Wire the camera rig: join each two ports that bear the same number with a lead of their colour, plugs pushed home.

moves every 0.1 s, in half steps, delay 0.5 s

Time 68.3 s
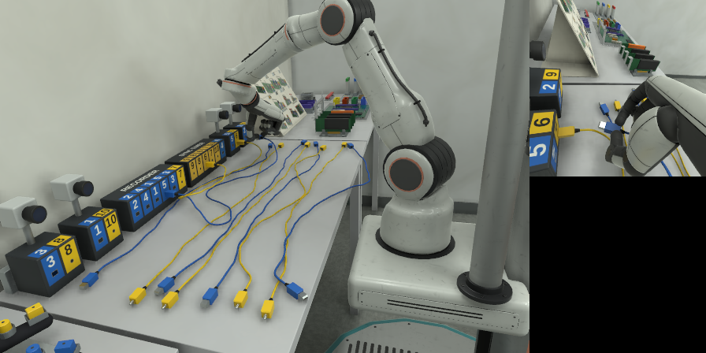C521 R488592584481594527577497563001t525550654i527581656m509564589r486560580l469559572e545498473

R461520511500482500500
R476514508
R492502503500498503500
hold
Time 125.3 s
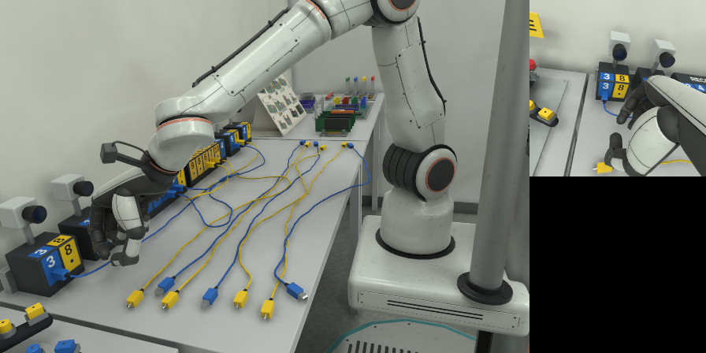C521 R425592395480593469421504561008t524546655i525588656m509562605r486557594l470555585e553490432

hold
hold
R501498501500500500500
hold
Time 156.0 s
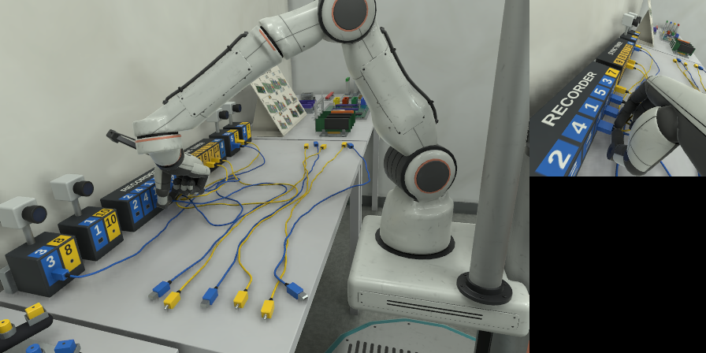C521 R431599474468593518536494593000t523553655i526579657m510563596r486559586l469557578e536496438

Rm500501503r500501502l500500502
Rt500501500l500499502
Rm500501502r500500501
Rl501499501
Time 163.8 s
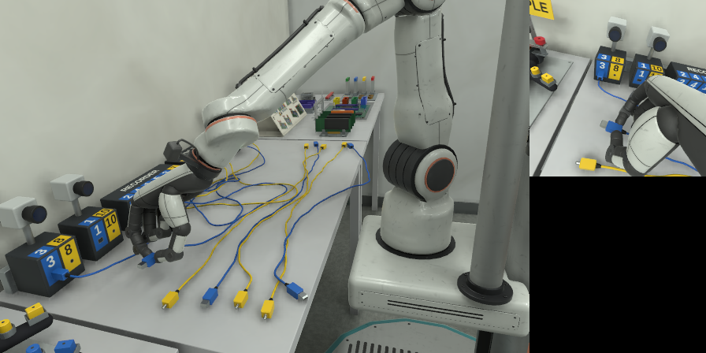C521 R441595400483593466417505556002t525550654i526582656m509564590r486561580l469559572e567487438

R484500521503540500500i502488494
R483500522503540500500
R483500522501538501500
R483500522501538501500
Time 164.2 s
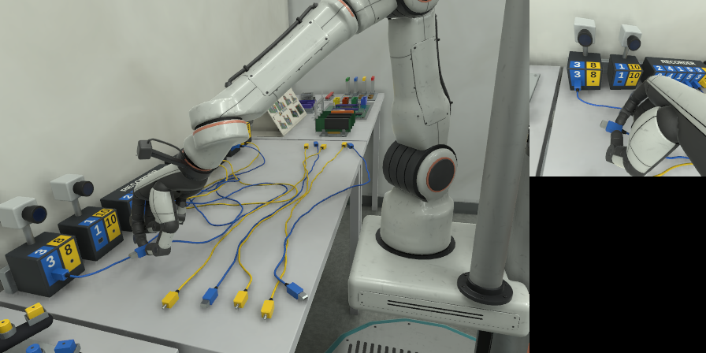C521 R437594405474593473437505577001t524550654i526582656m509564589r486561580l469559572e563487436

R481502521501538499500
R478502521501538499500
R477504522501540501500
R474506525501538501500
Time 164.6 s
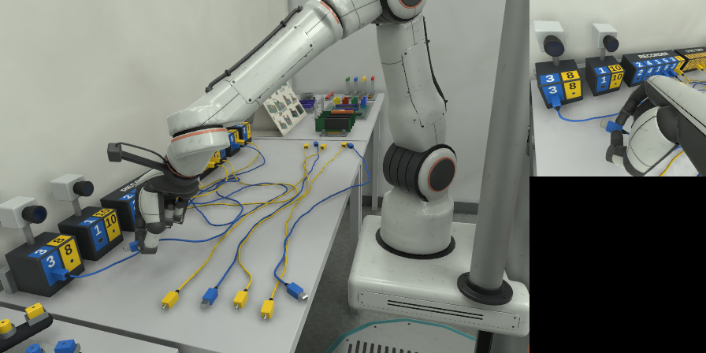C521 R433594410468593483462504592001t524551654i526582657m509564589r486561580l469559572e555489432

R470508524501538501500
R463512526501536501500
R459516528500534500500
R459520525500528500500
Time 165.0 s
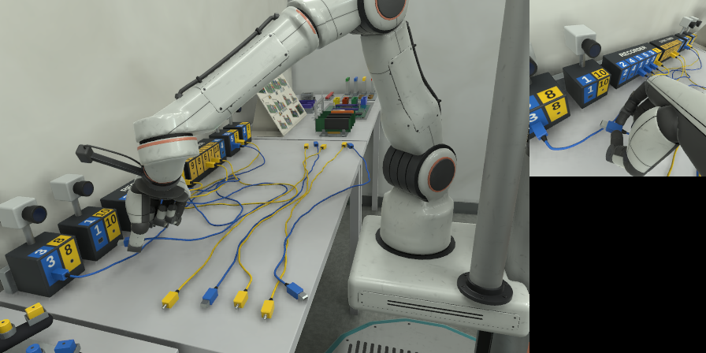C521 R428594415464593493490503599001t524551654i526582657m509564589r486561580l469559572e546493427

R464520519501518501500
R479512511501508501500
R493502505
Rt502511495i502489495m500500499r500500499
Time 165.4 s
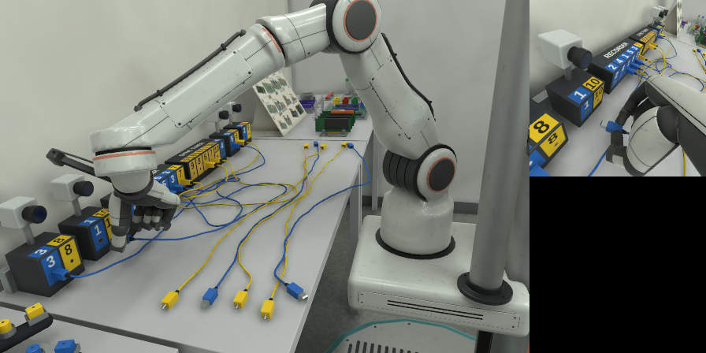C521 R421596421463593504518503598001t524551654i526582657m509564589r486561580l469559572e533500423

Rt501507497i501493497l500501499
Rt501505498i501494498
R501498501
R500496500501504499500i501494497
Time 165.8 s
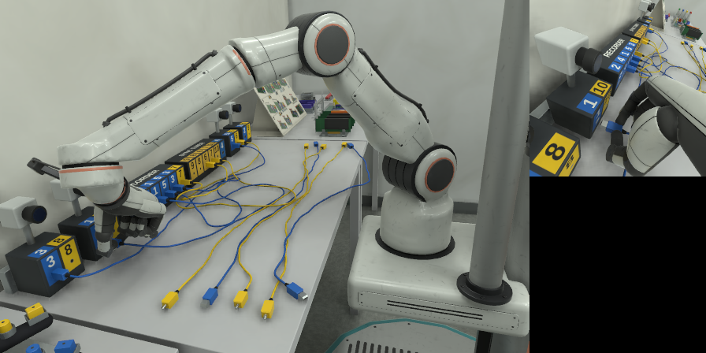C521 R414600424465593509530502595001t524551654i526582657m509564589r486561580l469559572e522508420

R499494499505512497500
R497496500505514497500
R496498502t501507497i501493497l501500501
R495498506t502508496i502492496
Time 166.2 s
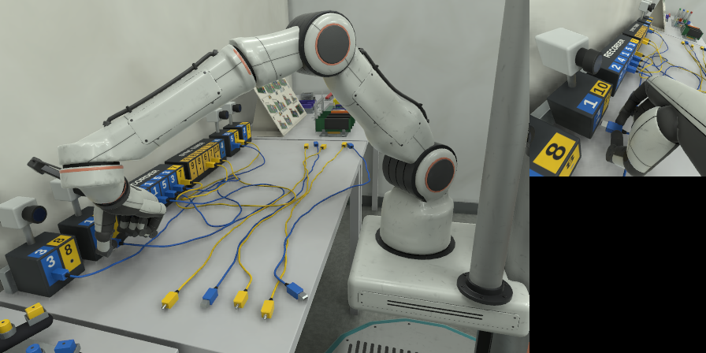C521 R414600424464593509530502595001t524551655i525582657m509564589r486561579l469560572e522508420

R495498506t501506497i501494497
R493498505
R492498503
R495498503
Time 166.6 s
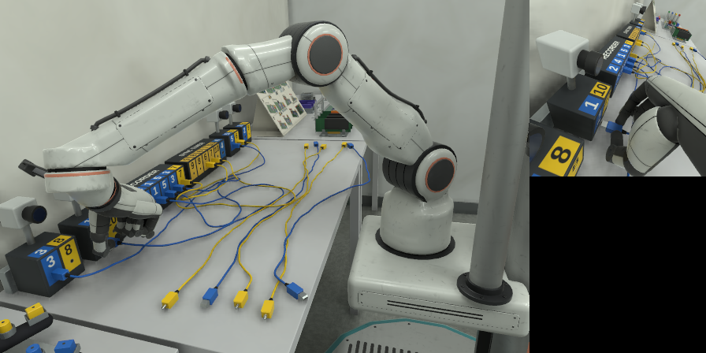C521 R413599424467593514536499593001t524550655i526582657m509564589r486561579l469560572e519511419

R497498503
hold
Rt502508497i502492496
Rt502509497i502491496
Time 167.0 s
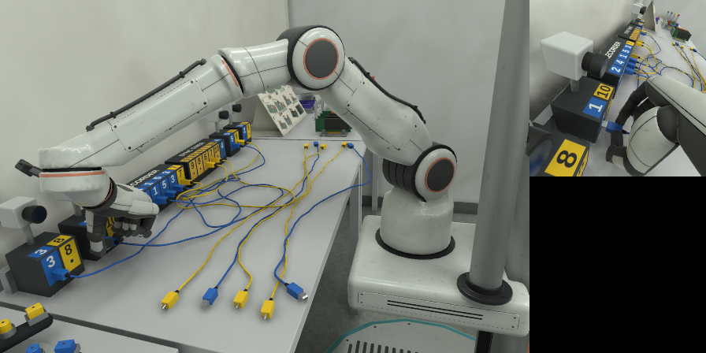C521 R411599425467593514537499593001t524550654i526582657m509564589r486561579l469560572e517513419

R499498501501502499500t503515494i503486493m500499501r499500501l501499501
R497498503t504522489i504479488
R495498503500502497500t504523487i504477486m500500501
R493498505t504524487r500500499
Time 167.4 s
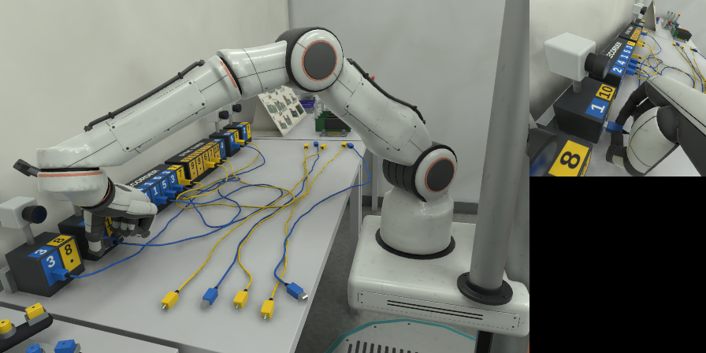C521 R411599425467593514537499593001t524550654i526582657m509564589r486561579l469560572e517514419

R490498505l500500499
R489498506m500500499
R489498506
R489498506
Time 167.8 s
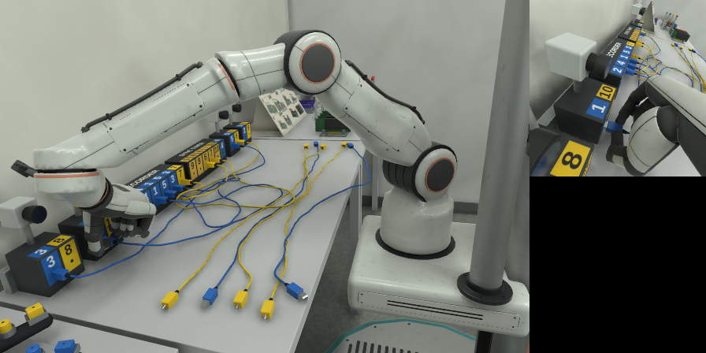C521 R410599425468594515538498593000t523551654i525582657m509563589r485561580l469559573e516514418

R486498506
hold
hold
hold
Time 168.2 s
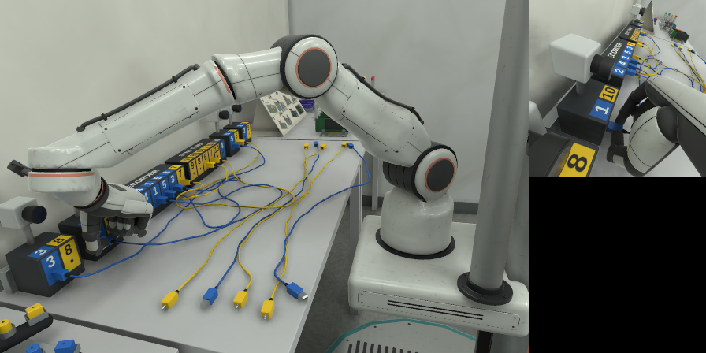C521 R409599426469594515538498592000t523551654i526582657m509564590r486561580l469559572e514516418

R497498503t505518492i503482490
R501498501500500500500t502506497i501493497
Rt500499500i500501500
Rt500499500
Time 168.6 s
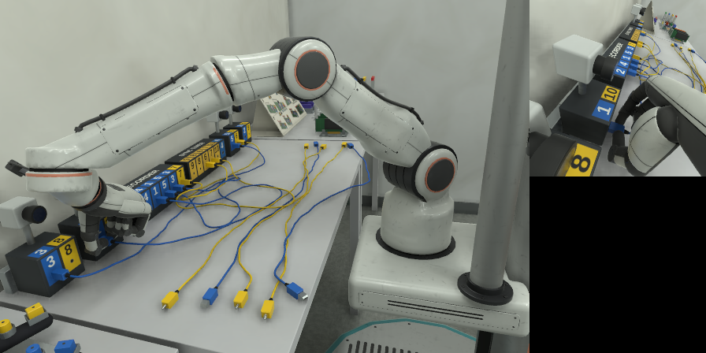C521 R408599426469594515539498592000t521552654i526583657m509564589r486561580l469559572e513517418

Rt500498500i500502500
R501498501t500498500i500502500
Rt500496500i500503500
Rt500497500
Rt502498500m500499506r500499502l501498504
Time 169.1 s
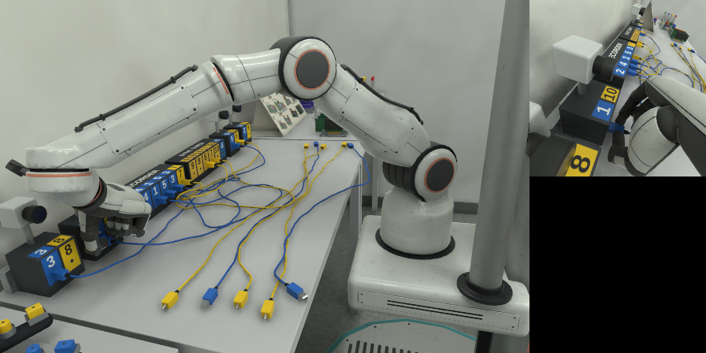C521 R408599426469594515539498592001t521551654i526583657m509564589r486561580l469559572e514517418

Ri499501499m500499508r500497509
Rt502500500i499500499m500499508r500499507l501498508
Rt502500500m500500509r500499504l501499506
Rm500500503r500500503
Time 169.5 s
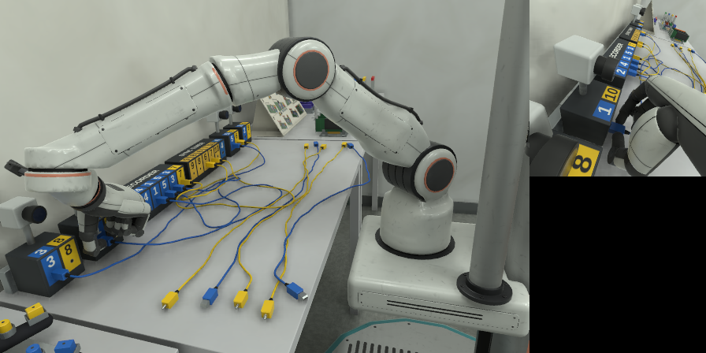C521 R408599426469594515539498592006t521548654i526586657m509564589r486561580l469559572e513517418

R504496501m500500503r500500503l500500502
Rm499500503r500500503l500500503
Rr500500503
Rm500500503l501500502
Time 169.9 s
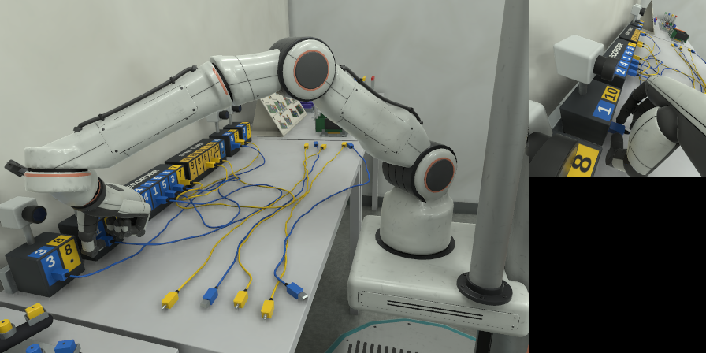C521 R408599426469594515539498592008t523546654i525588657m509562596r486558587l469557577e513517418

Rm500500502r500499502l501499501
R503490500m500500502
R507476498r500499502
R515462495
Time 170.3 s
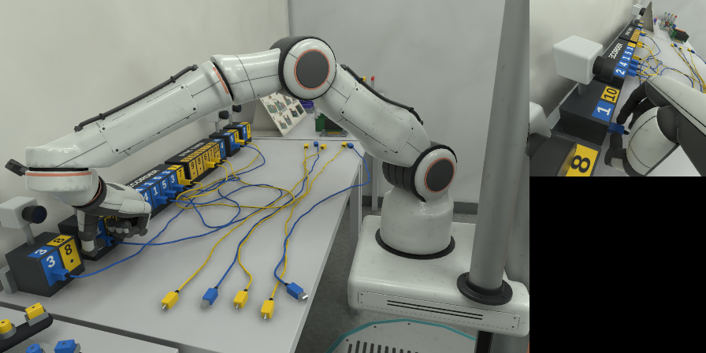C521 R408599426469594515539498592008t524546654i525588657m509562602r486559590l469556582e514517418

R526456491
R533456490
R538458488
R535464488
